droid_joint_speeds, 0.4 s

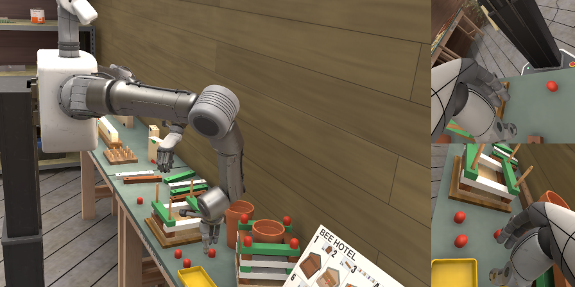R joints 82 67 -130 106 -149 -6 -138, 444 -295 113, 0 0 -100, 42 91 0, 41, tips 14 22 134, 25 79 135, 7 79 135, -11 80 132. L joints 44 66 -63 115 107 -70 -93, 450 254 163, 7 -7 -100, 74 67 0, 36, tips 14 -24 134, 25 -77 135, 6 -76 135, -11 -77 131. Torso joints 894. Camera -37 -1546 926, 34 88 -33, 94 -34 7

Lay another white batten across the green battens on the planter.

[0.00, 0.00, 0.00, 0.00, 0.00, 0.00, 0.00, 0.60, 0.000, 0.000, 0.000, 0.000, 0.000, 0.000, 0.000, 0.000, 0.000, 0.000, 0.000, 0.000, -0.41, 0.44, 0.10, -0.11, 0.18, 0.36, -0.12, 0.65, 0.000, 0.000, 0.000, 0.000, 0.000, 0.000, 0.000, 0.000, 0.000, 0.000, 0.000, 0.000, 0.001]
